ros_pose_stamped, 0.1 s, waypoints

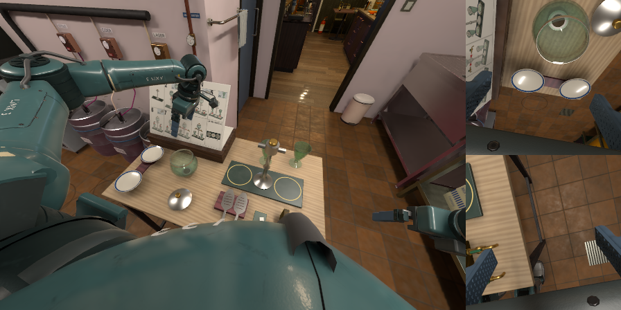R 363 -327 243, 34 1 -94, 1 -100 -1, 110. L 482 370 277, -12 35 -93, -99 -9 9, 110. Base. Head 20 49. Camera 103 27 642, 62 23 -75, 35 -94 0
right_pose: {position: {x: 0.3631, y: -0.3275, z: 0.2429}, orientation: {x: -0.985, y: -0.005, z: -0.174, w: 0.004}}
right_gripper: {position: 0.1100}
left_pose: {position: {x: 0.4817, y: 0.3703, z: 0.2772}, orientation: {x: -0.721, y: 0.667, z: 0.165, w: 0.089}}
left_gripper: {position: 0.1100}
base: {forward: 0.0000, left: 0.0000, turn_left: 0.000}
head: {pan: 0.356, tilt: 0.850}

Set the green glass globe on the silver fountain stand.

right_pose: {position: {x: 0.3632, y: -0.3271, z: 0.2437}, orientation: {x: -0.984, y: -0.005, z: -0.175, w: 0.004}}
left_pose: {position: {x: 0.4791, y: 0.3689, z: 0.2741}, orientation: {x: -0.692, y: 0.699, z: 0.165, w: 0.079}}
base: {forward: -0.0007, left: 0.0000, turn_left: 0.000}
